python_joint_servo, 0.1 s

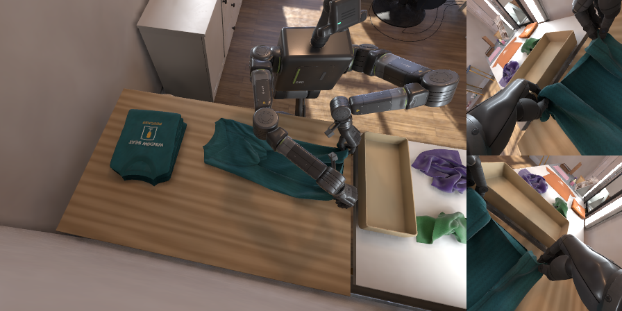R joints 99 4 -86 48 110 -66 -40, 611 65 119, -1 -3 -100, 18 98 -3, 0, tips 14 40 125, 22 51 126, 3 49 127, -13 47 121, -27 49 109. L joints 124 24 -110 125 88 -99 148, 397 121 118, -2 -3 -100, -61 -79 3, 0, tips 22 -62 117, 20 -74 125, 5 -38 121, -12 -56 122, -27 -59 109. Torso joints 210. Base. Camera 842 -348 1070, -40 0 -92, 2 100 -1
right.servo_j([1.726, 0.078, -1.495, 0.840, 1.919, -1.160, -0.696])
right.gripper.move(0.000)
right.move_thumb(0.014, 0.040, 0.125)
right.move_index(0.022, 0.051, 0.126)
right.move_middle(0.003, 0.049, 0.127)
right.move_ring(-0.013, 0.047, 0.121)
right.move_little(-0.027, 0.049, 0.109)
left.servo_j([2.172, 0.414, -1.927, 2.179, 1.528, -1.730, 2.581])
left.gripper.move(0.000)
left.move_thumb(0.022, -0.062, 0.117)
left.move_index(0.020, -0.074, 0.125)
left.move_middle(0.005, -0.038, 0.121)
left.move_ring(-0.012, -0.056, 0.122)
left.move_little(-0.027, -0.059, 0.109)
torso.move(0.210)
base.move(0.000, 0.000, 0.000)

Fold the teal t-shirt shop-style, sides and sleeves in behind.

right.servo_j([1.726, 0.072, -1.495, 0.832, 1.919, -1.160, -0.699])
right.move_thumb(0.020, 0.077, 0.105)
right.move_index(0.019, 0.030, 0.116)
right.move_middle(0.005, 0.036, 0.120)
right.move_ring(-0.013, 0.047, 0.122)
left.gripper.move(0.001)
left.move_thumb(0.020, -0.075, 0.107)
left.move_index(0.020, -0.060, 0.122)
left.move_middle(0.005, -0.038, 0.120)
left.move_ring(-0.012, -0.057, 0.122)
left.move_little(-0.028, -0.059, 0.109)
